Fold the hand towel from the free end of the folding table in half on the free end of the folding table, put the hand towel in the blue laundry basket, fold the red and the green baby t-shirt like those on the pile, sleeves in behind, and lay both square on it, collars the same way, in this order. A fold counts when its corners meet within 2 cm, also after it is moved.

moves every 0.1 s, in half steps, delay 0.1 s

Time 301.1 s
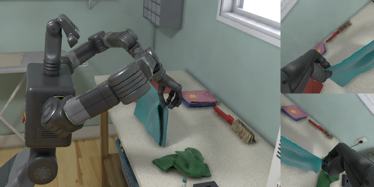C523 R533646558499600499596501528003t515527624i521544623m504545625r488547622l473566609e494590473 L514646619498600500404498472003t514472624i520455624m504454624r487453622l473451609e450617676

R528528505499500504500 L528528508499500504500
R528528508500500506500e516510518 L528526508499500504500
R528526508499500504500 L528526508499500504500
R528524508499500504500 L527526510499500504500
R528526508499500504500 L527526510499500504500
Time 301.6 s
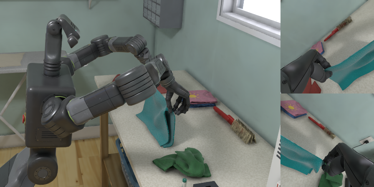C523 R540653560494600498596506528003t515527624i521544623m504545625r488547622l473566609e499593478 L522654621494600498404493472003t514472624i520455624m504454624r487453622l473451609e453622675

R528528508499500504500 L528526508499500504500
R528528505499500504500 L528528508499500504500e511506491
R528526505500500506500 L528528508499500504500e511506491
R528526508500500506500 L528526508499500504500
R528526508499500504500 L528526508499500504500
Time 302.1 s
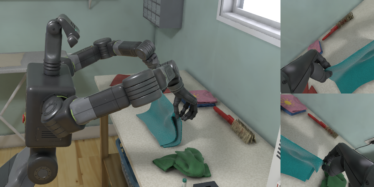C523 R548661563489599497595512528003t515526624i521544623m504545625r488547622l473566609e503597483 L530661623489599497405489472003t514472624i520455624m504454624r487453622l473451609e456625673

R528526508499500504500 L528526508500500506500
R528526508497500506500 L528526508500500506500
R530526507497500506500 L528524508497500506500
R530524507499500504500 L528524508497500506500
R528524508500500506500 L528524508499500504500
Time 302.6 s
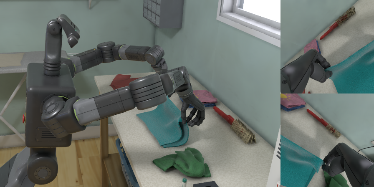C523 R556668565484599495595517528003t515526624i521544623m504545625r488547622l473566609e508603489 L538668626484599495406483472003t514472624i520455624m504454624r487453622l473451609e460628670

R531524508500500506500 L530524510499500504500
R531524508497500506500 L530524510497500506500
R530524507497500506500 L530524510499500507500
R528524508497500506500t501518495 L530524510500500506500
R530524507499500504500 L530526507499500504500
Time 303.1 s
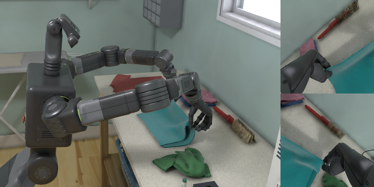C523 R563674567479597493593522528003t515526624i521544623m504545624r488547622l473566609e511608494 L545674628478597494407478472003t514472624i520455624m504454624r487453622l473451609e464631666

R530524507499500504500 L528526508499500504500
R530524507500500506500 L528524508499500504500
R530524510499500507500 L530522510499500507500
R531522508499500507500 L533520510499500507500
R533518510497500506500 L533516510499500507500
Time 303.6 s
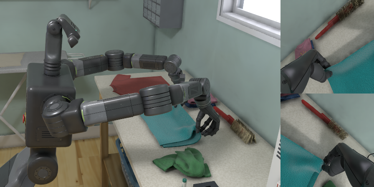C523 R572682570472596492592529527003t515526624i521544623m504544624r488547622l473566609e514617505 L554682631472596492408471473003t514472624i520455624m504454624r487453622l473451609e471635657

R534516508497500509500 L533516510497500509500
R534514508497500509500 L533516510497500509500
R534514508497500509500 L535516510497500509500
R531514508497500509500 L533514510499500507500
R517508505 L517508505
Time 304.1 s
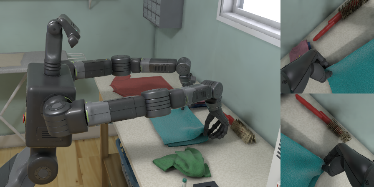C523 R581686572464593490589537526003t515526624i521544623m504544624r488547622l473566609e515627522 L563687633465593489411463474003t514472624i521455624m504454625r487453622l473451609e480636640

R504502501
hold
hold
hold
R497498497
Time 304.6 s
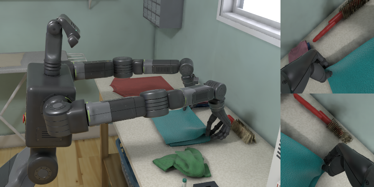C523 R582687573464593489589538526003t515526624i521544623m504544624r488547622l473566609e514628525 L564687633465593490411463474003t514472624i521455624m504454625r487453622l473451609e481636638

hold
R499496499t501515496i499498499m500501500r499503501l500501500 L500496500t502485496i500504498m500500499r500497500l499497501
R506494500t500502499i501515504m500517503r498515502l499509501 L504496501t501498499i501485503m499485502r499486502l496486502
R511494503t500488500i501534504m499536504r498532502l500513501 L509494503t501513500i500473503m500469502r498469501l497473502
R510496504t500481500i500537501m500533500r500532500l500515500e473538588 L506496503t500520500i500465501m500468500r500471500l501468499e518490419
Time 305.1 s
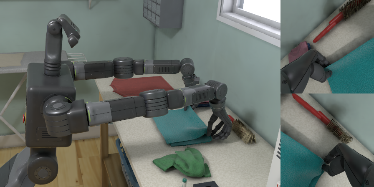C523 R584686573464593489589537526020t515526624i521558628m503562628r486563624l472575610e513631530 L566687634465593489411463473019t515473624i521440627m503438627r486437624l469436612e482635633

Rr499522499l500510499e473534579 Li499479499m501481499r502483498l503479498e513492429
Rt500492500i500512498m501509498r502508498l500507499e483520543 L493498499i500488498m501490499r502491498l503490498e505496463
R494496494r501503498e490512524 Lt500503500r501494499l501496499e503500483
R493496496l501502500e490512524 Lm500497500
Re496508510
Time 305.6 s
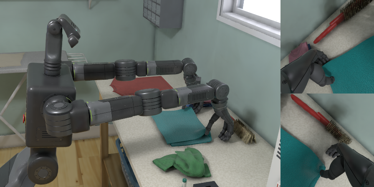C523 R585686573464593490589537526060t515509624i521584626m504584626r487585622l472587609e509634539 L567687634464593489411463474060t515491624i521417625m504416625r488416622l472413610e484634623

hold
L493498499500500500500
hold
hold
R497486500501500496500e518480456 L496488499500500497500e492502548
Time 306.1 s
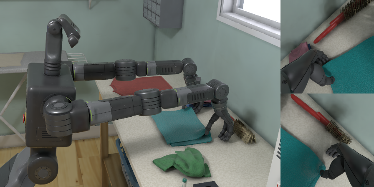C523 R585686573464593489589537526060t515509624i521584626m504584626r487585621l473587609e509635540 L567687634464593489411463474060t515491624i521416625m504416626r488415622l472413610e484634623

R496478499501500493500e529458416 L492478500503500494500e483502586
R491472494501500493500e523454419 L486476500503500494500e480500581
R487472496503500491500 L486470497501500493500e484498554
R489464500504500490500 L490462496501500490500e483492543
R489456497504500487500 L491456497501500487500
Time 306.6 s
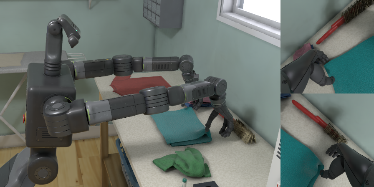C523 R585681573470595491591532527060t515509624i521584626m504584626r487585621l473587609e514625525 L566681634469595491409468473060t515491624i521416625m504416626r488415622l472413610e480634639

R489456497504500487500 L490456496504500487500
R477456495503500489500 L476456493503500489500
R450458488503500491500 L450458485501500490500
R425460480503500491500 L426462481503500491500
R412460475503498491500 L412460475503500491500
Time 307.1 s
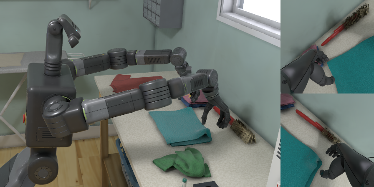C523 R578671571479598494594522527060t515509624i521584626m504584626r487585621l473587609e513613510 L559671632479598494406478472060t515491624i521416625m504416626r488415622l472413610e473630653

R409460476503498494500 L411458474501500493500e453482560
R412460475503500494500 L413460474501502493500
R413462477501500493500 L415462475501502493500
R413462477501500493500 L415460475501500493500
R413460477501500493500 L413458474501500493500
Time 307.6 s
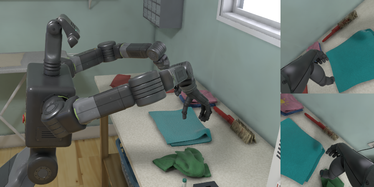C523 R556661565487599496595513528060t515509624i521584626m504584626r487585621l473587609e506599489 L537661626488599496405487472060t515491624i521416625m504416626r488415622l472413610e460626669

R413460477501500493500e463464455 L412458473503500494500
R425466480503498494500e466470464 L425466477501500496500
R457480489e481484479 L457480486
R487494496e496498496
R501500501499500501500e503502503
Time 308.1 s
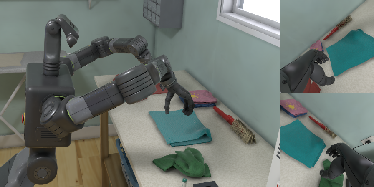C523 R540653560492600498596508529060t515509624i521584626m504584626r487585621l473587609e498592478 L521653621493600497405492471060t515491624i521416625m504416626r488415622l472413610e453623675

hold
R497496500
hold
hold
R487524504500500503500 L492524503500502503500
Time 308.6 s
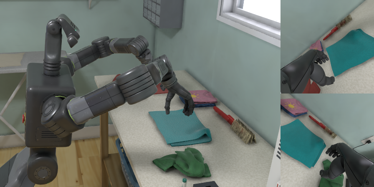C523 R540653560492600498595508529060t515509624i521584626m504584626r487585621l473587609e498592478 L521654621492600497405491471060t515491624i521416625m504416626r488415622l472413610e453623675

R476550510499500504500 L485550507499502504500e487518513
R470566513497500506500 L480566509499500504500
R469564514497500506500 L479562510499500504500
R469564512499500507500 L479564507499500507500
R469564512500500506500 L479562507499500507500
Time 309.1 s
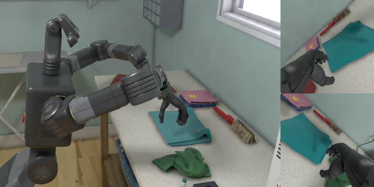C523 R534667563488599496595513528060t515509624i521584626m504584626r487585621l473587609e501595481 L517667623488599497405487472060t515491624i521416625m504416626r488415622l472413610e450628678

R469564512500500506500e517518525 L480562506497500506500
R470560510497500506500e516514527 L480560506499500504500
R480544506e513514518 L486546506
R493528501e510514513 L493528501
R499520499e507510504 L499520499
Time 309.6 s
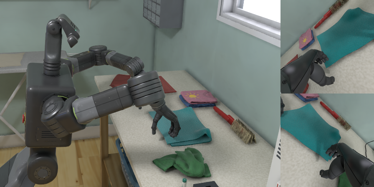C523 R528682565484598495594517528060t515509624i521584626m504584626r487585621l473587609e506599487 L513682624484599495405483472060t515491624i521416625m504416626r488415622l472413610e447635681

R499520499e506508506 L499518499
R499518499 L499518499
R499518499 L499518499
R499510499 L499510499
hold
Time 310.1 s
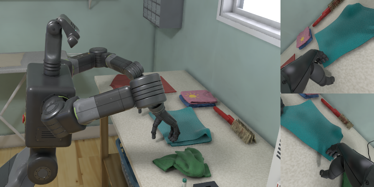C523 R528687565484598495594517528060t515509624i521584626m504584625r487585621l473587609e507602488 L513687624484599495405483472060t515491624i521416625m504416625r488415622l472413610e447638681

hold
Ri499501500
Li500499500
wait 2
R501500496 L500500497
R503500494 L504500496
R506500494m500501500 L506498494
R507500493 L507498493
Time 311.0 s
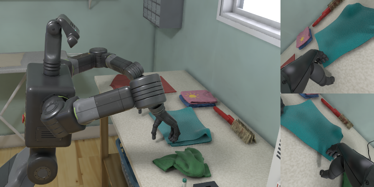C523 R528687565484599495594517528060t515509624i521584626m504584625r487585621l473587609e507602488 L514687624484599496405484472060t515491624i521416625m504416625r488415622l472413610e447639681

R507500493 L507498493m500499500
R507500493i500501499 L507500493
R507500493 L506500494i500499501
R507498493 L506498494
R507498493 L506498494
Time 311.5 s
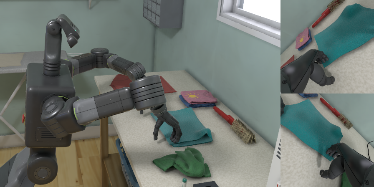C523 R530687564484599495594517528060t515509624i521584625m504584625r487585621l473587609e507603487 L516687623484599496405484472060t515491624i521416626m504416625r488415622l472413610e450639679

R506498494 L506500494i500498500
Ri500501501
R500500497m499502500 L500500497
hold
Li500497499
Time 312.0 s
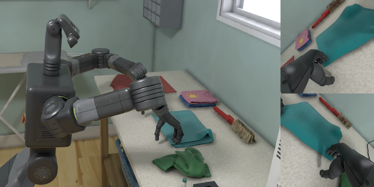C523 R531687563484599495594517528060t515509624i521584626m504585625r487585621l473587609e507603486 L517687622484599496405484472060t515491624i521416626m504416625r488415622l472413610e450639679

hold
R499494499500504500500 L499494499500498500500
R500484497501508499500 L497482500501494499500e501486499
R499474496501512496500 L497474500501490496500e501482499
R499470496501512496500m500499500 L497470500501488496500i500501500
R497476497501510496500 L496478501500490497500
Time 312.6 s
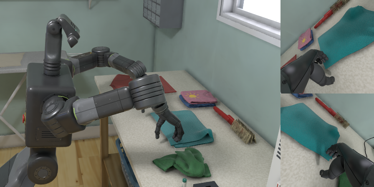C523 R532684562485599496596515522061t515509624i521585626m503586625r487585621l473587609e506601486 L517684622486599495407485467062t515491624i521414625m504415625r488415622l472413610e451637679

Ri500499500m501499500
L499496501
hold
hold
hold
L499498499501500499500
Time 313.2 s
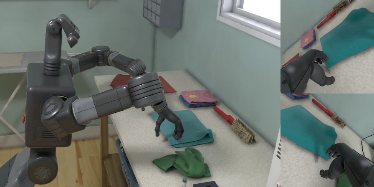C523 R532682562486599497597514519060t515509624i521584626m504585625r487585621l473587609e505600486 L517682622487599495408486464061t515491624i521415625m504415625r488415622l472413610e451635678

R499498496500506497500t500506500i500495500m500495500r500494500l500495500 L497498500501492499500t500494500i500506500m500506500r500506500l500505500
R503500491499518496500t500511500i500490500m500489500r500488500l500490500 L497498506503480497500t500488500i500512500m500511500r500511500l500510500
R506500486499528493500t500512500i500488500m500488500r500488500l500490500 L497500509504472496500t500488500i500513500m500512500r500512500l500510499
R507500484499532493500t500503500i500496500m500496500r500495500 L499500510506468494500t500497500i500503500m500503500r500506500
R505500483499532493500t500504499i500497499m500499500r500495500l500494500 L499500510506468494500t501496500i500501500m500501500r500505500l500505500
